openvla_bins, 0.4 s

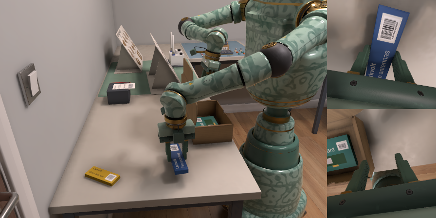R 183 -111 1220, -20 89 40, -11 -43 90, 50. L 43 155 882, 4 90 43, 99 -11 13, 41. Base. Camera 1370, -4 -90 -43

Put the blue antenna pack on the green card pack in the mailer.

128 128 128 128 128 128 116 187 112 82 129 130 129 90 128 128 128
